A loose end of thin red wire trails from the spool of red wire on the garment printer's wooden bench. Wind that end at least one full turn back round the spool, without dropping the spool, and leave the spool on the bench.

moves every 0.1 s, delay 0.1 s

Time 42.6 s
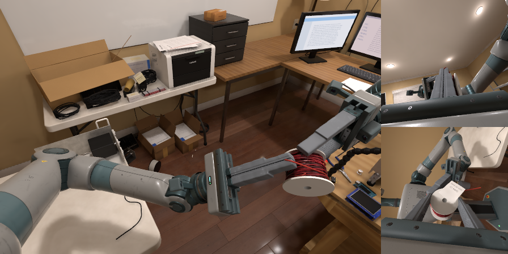C539 R553576320417528451522596519073e643587281 L545566313574435484504529404000e411605337 E514539

hold
hold
L498498499500500499530
hold
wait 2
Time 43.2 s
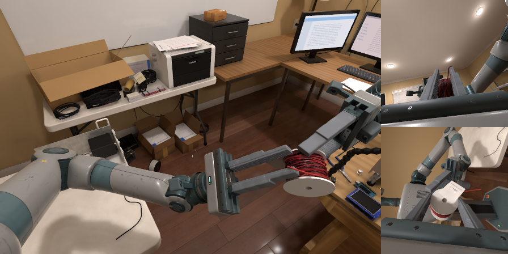C539 R553576320418529451522596519073e642587281 L545566313574435484504529404030e411605337 E514539

R498499499500500500500 L496501500
L491503501
R499499499 L484507502
L476510504
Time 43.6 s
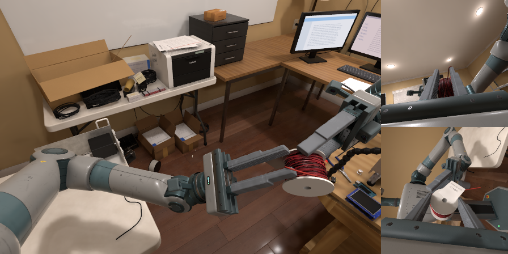C539 R552576320417528451522596519073e642587281 L543567314574435484504529404030e409605336 E514539

L471512504
L470513504
L476511503
L484506501
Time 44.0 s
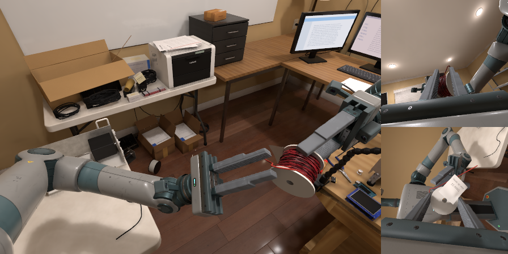C539 R553576320418529451522596519073e643587281 L535571315574435484505529404030e401603334 E514539

hold
hold
L499500499
hold
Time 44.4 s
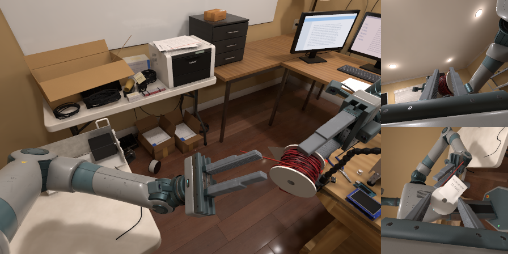C539 R553576320418529451522596519073e642587282 L533572315574434484504529404030e400602333 E514539

hold
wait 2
R500496500500502499500 L498502502506495500503
R501492502500505499500 L497506506513490500500
R503487504499508498500 L495511511523482499500
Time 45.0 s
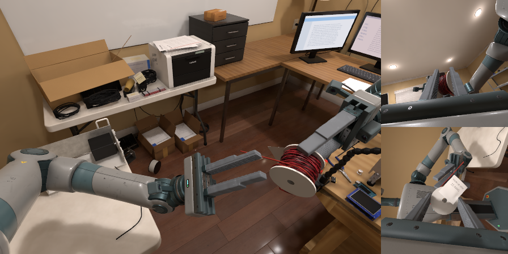C539 R553576321417529452523596519073e643587281 L533573316574435483508533406033e399602333 E514539

R504484506499511497500 L495515515531477499500
R504483508498513496500 L495517518539472498500
R503484510497514495500 L498517519544469498500
R501487511496514495500 L500516520548468497500
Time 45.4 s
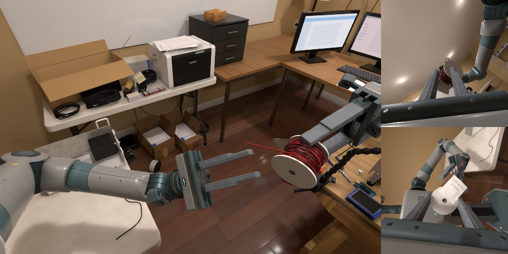C539 R554571323413532462529595514073e647583278 L531578321579441481532564430033e395602331 E514539

R500490512495514495500 L502514521550468497500
R499492514494514496500 L504512522552469497500
R499494515493515496500 L505511523552469496500
R499495517492515497500 L506509524553470496500
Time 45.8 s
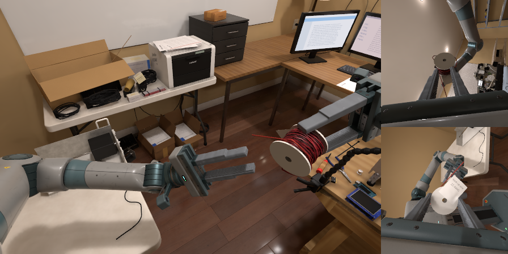C539 R554569328410535474535594503073e650579275 L532582328584450479548587487033e393603329 E514539

R498496517491515497500 L507509525553471496500
R499496519491514498500 L507507527553471496500
R499497520491514498500 L507506529553472496500
R500498520491514498500 L506504531554472496500
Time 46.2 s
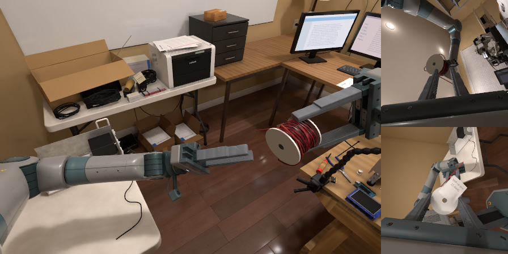C539 R554568334408536485538592488073e651577274 L535585337589459480546573550033e393604328 E514539

R500498520491514499500 L506503532554473497500
R500498521491515499500 L506501533554474497500
R500498521491515500500 L505499535554474497500
R500498521491514500500 L505496536554475497500
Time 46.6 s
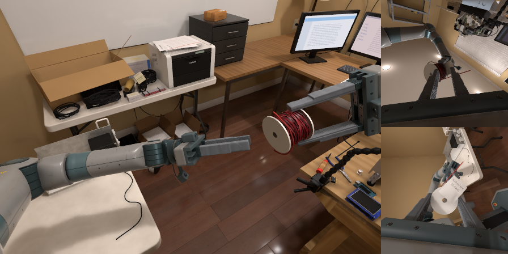C539 R554568340407536496536589474073e652575273 L537586347593467484526529592033e394606328 E514539

R500499520491514500500 L505492536554475497500
R500499518491512500500 L505489534550478497500
R499500516492511500500 L504487529544481498500
R499500512494508501500 L503487523534485498500
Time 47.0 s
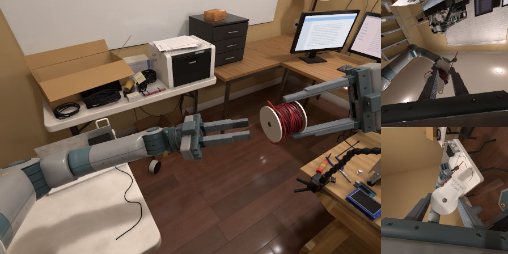C539 R554568347407536505532586460073e653573272 L538583358596472490502474597033e396607329 E514539

R499500509496506501500 L502489516525489499500
L501492510515493499500
R499499501499502500500
hold
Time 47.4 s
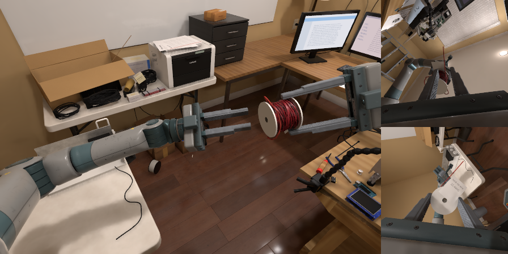C539 R554568349407536508529585456073e653573272 L539581363596473494493454588033e398607329 E514539

hold
hold
L506497497501500499500
L513494496501500498500
L524491495502500498500
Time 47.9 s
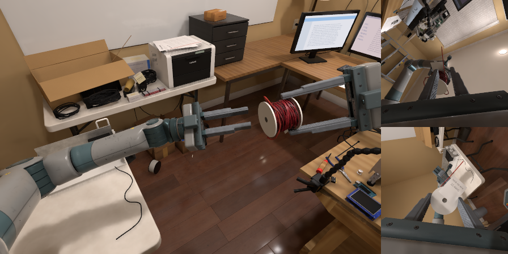C539 R554568349407537509529585455073e653573272 L540580363596473494492453588033e399607330 E514539

L531488495502500498500
L531488495
L527490495501500499500
L517493496
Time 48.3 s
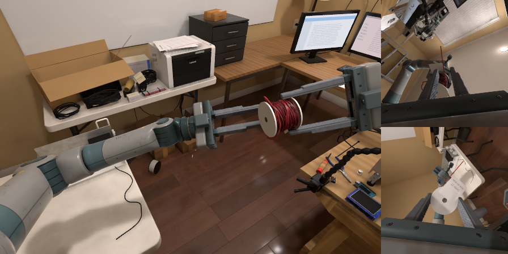C539 R554568349407537509529585455073e653573272 L548577362595471493492451587033e407608333 E514539

L508496498500500499467
hold
L500499499500500500500
hold
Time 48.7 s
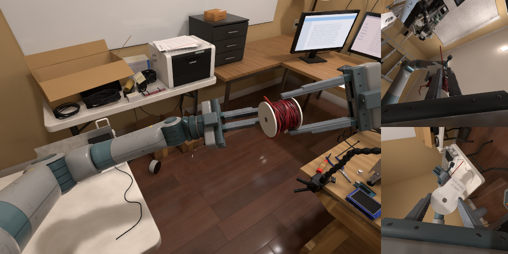C539 R554568349407537509529585455073e653573272 L552576361595470493491451587000e410609334 E514539

hold
hold
R498504497502498499500 L496504496493503501500
R496509494504495499500 L493509493485507501500
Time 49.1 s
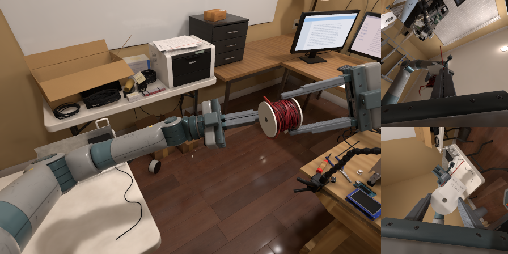C539 R554568349407537509529585455073e653573272 L552576361595471493492451587000e409608334 E514539

R493515489508491498500 L488515489473513502500
R490517485511488498500 L484517485464519502500
R486512479514484500500 L478509478458525501500
R484503474517481503500 L472497473456530498500
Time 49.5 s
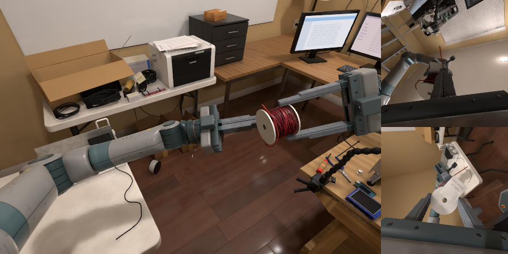C539 R552573346407538503535587466073e651576273 L549581358594470488505478597000e406608333 E514539

R481491470518479507500 L467481469459533494500
R479485469519479510500 L464469468464534490500
R477485469518479513500 L461465468472534488500
R476490470518479514500 L460464469481533486500
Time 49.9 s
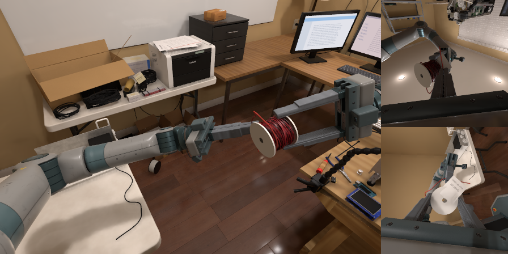C539 R547571337406532490533594491073e648582276 L539576349585455473539519590000e404607333 E514539

R477490479524481515500 L464464476488527481500
R478485490532485516500 L469461484491520476500
R481475499538489518500 L475456491489514472500
R483467504540493519500 L478451495486511471500
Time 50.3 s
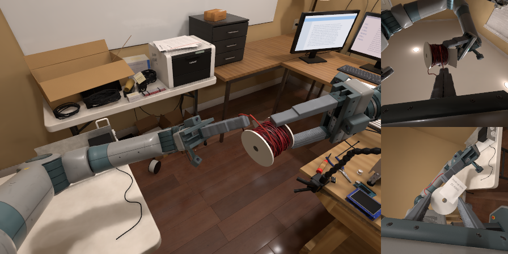C539 R540568332405521478516596522073e642590280 L529565342564435460566520572000e409610333 E514539

R485464505538495518500 L481453498484510472500
R487466505534497516500 L483458499484510475500
R490472503527499512500 L487468500487508480500
R493479503520500509500 L490477500490507485500
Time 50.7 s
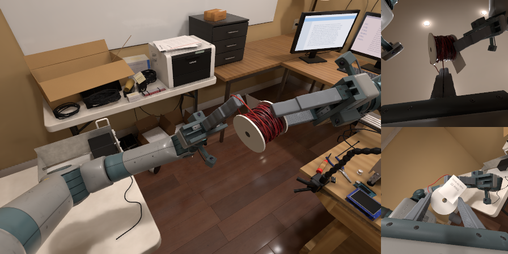C539 R535558333403511479497581559073e635595285 L523551341538414466578510562000e421619330 E514539

R495486501512500506500 L493486500493504491500
L496492499496502495518
hold
hold
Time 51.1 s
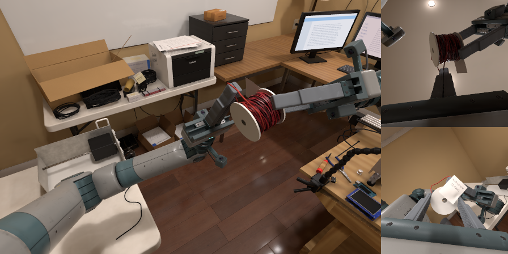C539 R534553334402508480492572569073e634597287 L521546341527408471581506558015e425622329 E514539

hold
hold
hold
L499502499
L499505500
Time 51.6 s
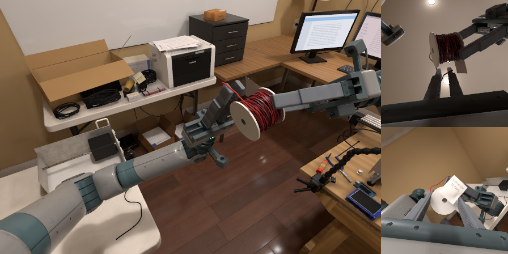C539 R534553334402508480492572569073e634597287 L521546341527408471581506558018e425622329 E514539

L499508501
L499510502e500498501
L498512503e500499501
L496513504
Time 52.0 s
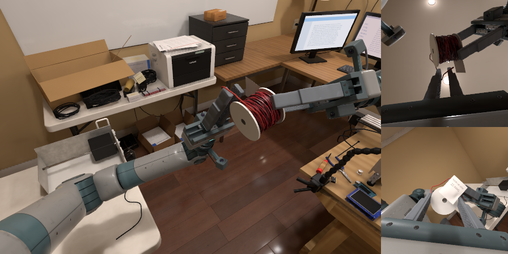C539 R534553334402508480492572569073e634597287 L521549342527408471581506558018e425622329 E514539

L493516506
L491518509
L488520512
L487519514
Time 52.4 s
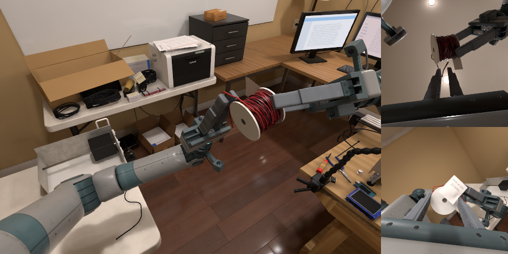C539 R534553334402508480492572569073e634597287 L519555345527408471581506558018e424623328 E514539

L487517514
L488513512
L492508508
L495504504
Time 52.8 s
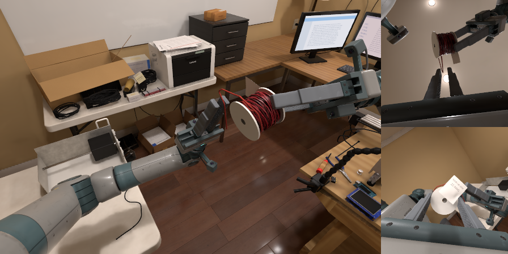C539 R534553334402508480492572569073e634597286 L515560349527408471581506558018e422623328 E514539

hold
hold
hold
hold
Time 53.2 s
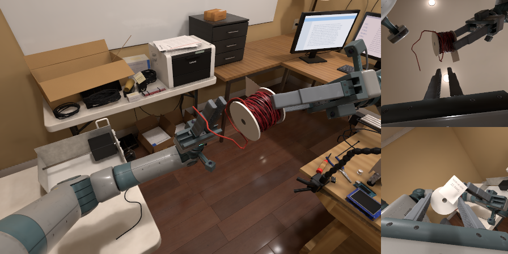C539 R534553334402508480492572569073e634597287 L515560350527408471581506558018e422623328 E514539

hold
hold
hold
hold
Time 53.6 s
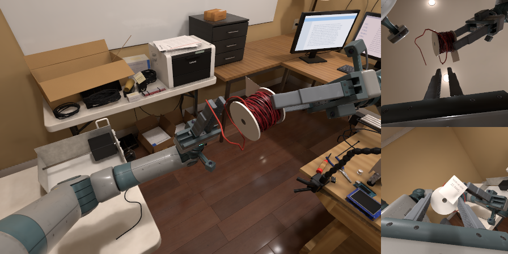C539 R534553334402508480492572569073e634597287 L515560350527408471581506558018e422623328 E514539

hold
hold
hold
hold
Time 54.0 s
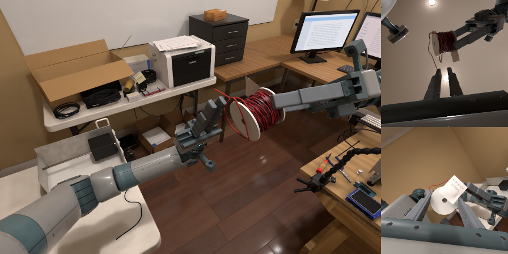C539 R534553334402508480492572569073e634597287 L515560350527408471581506558018e422623328 E514539

hold
hold
hold
hold
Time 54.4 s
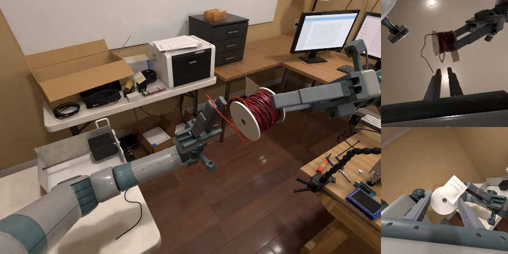C539 R534553334402508480492572569073e634597287 L515560350527408471581506558018e422623328 E514539

hold
hold
hold
hold
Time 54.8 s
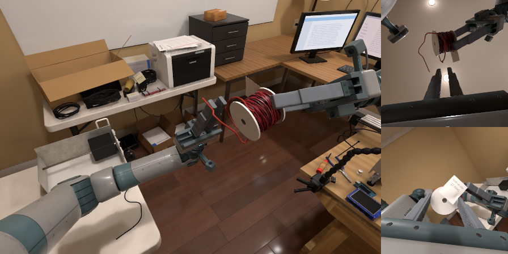C539 R534553334402508480492572569073e634597287 L515560350527408471581506558018e422623328 E514539

hold
hold
hold
hold
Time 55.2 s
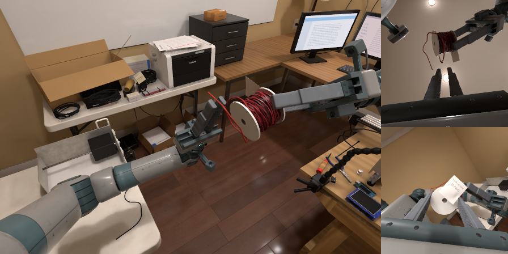C539 R534553334402508480492572569073e634597287 L515560350527408471581506558018e422623328 E514539

hold
hold
hold
hold
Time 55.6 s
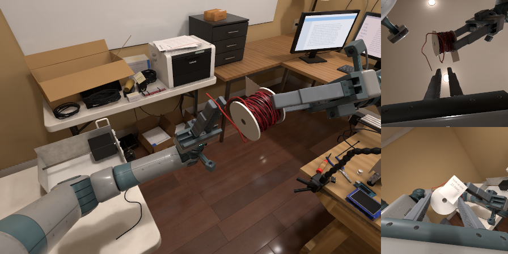C539 R534553334402508480492572569073e634597287 L515560350527408471581506558018e422623328 E514539

hold
hold
hold
hold
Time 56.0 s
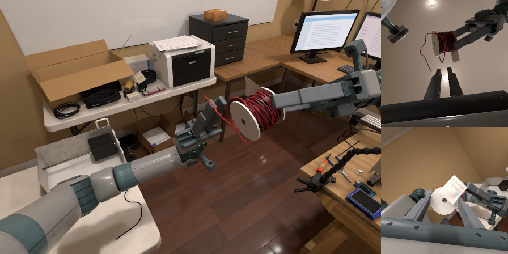C539 R534553334402508480492572569073e634597287 L515560350527408471581506558018e422623328 E514539

hold
hold
hold
hold
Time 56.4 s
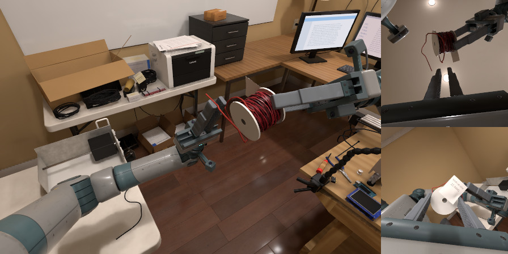C539 R534553334402508480492572569073e634597287 L515560350527408471581506558018e422623328 E514539

hold
R502500500504501501500 L497496502502493500514
R506502502508503503500 L496493505505486501500
R511505505513505505500 L495490507509475501500
R515507508517507507500 L497491506514466502500
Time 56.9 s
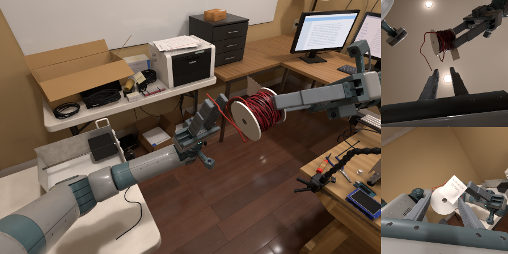C539 R535554335402507483492567574073e634599285 L514559351531409471574504567032e420622327 E514539

R517510511521509508500 L502497502518459504500
R519514513524510508500 L508505498522455506500
R519517514525512507500 L514516492526455508500
R519519515526513506500 L518525487529456509500
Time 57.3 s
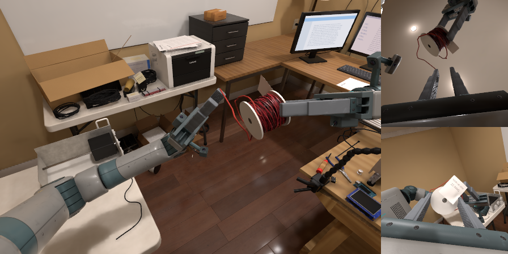C539 R541558339400501494495547588073e634607278 L516559351549418470537489592032e412622325 E514539

R518520515526513505500 L520536483531459510500
R517520514525513503500 L520542481533462511500
R515519512523512502500 L518545481532467511500
R513517510521511501500 L514542482531472510500
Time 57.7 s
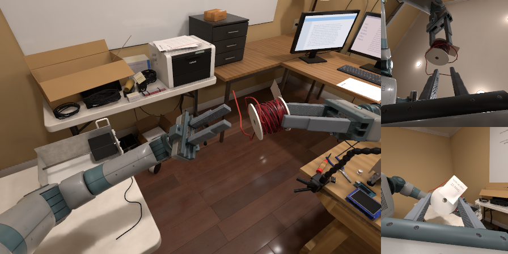C539 R547565344400496508507521597073e633616271 L522571346570435471500459591032e404624319 E514539

R510514507517509500500 L510536484525479508500
R508510505512507500500 L506527488520485506500
R505506503507504500500 L503517492512491504500
R502502501504502500500
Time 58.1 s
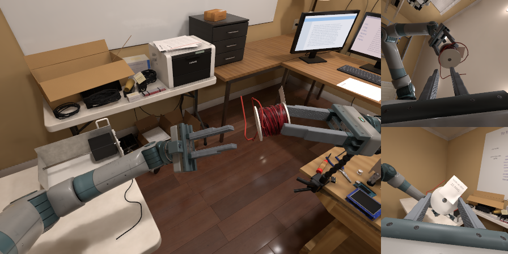C539 R550569346401494516515506599073e631620267 L525581343581448472487438578032e399624316 E514539

hold
hold
hold
hold
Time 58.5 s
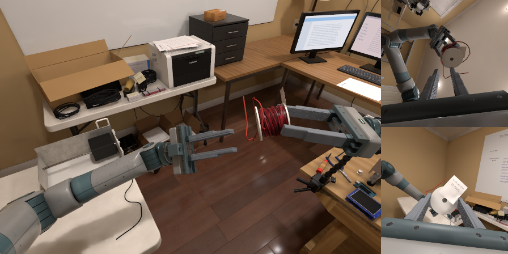C539 R550569347402494516516504599073e631621267 L525582342582449473486437576032e398624316 E514539

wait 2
L505496494502494498500
L510492490503489495500
L518487485504485494500
L523483485504484494500
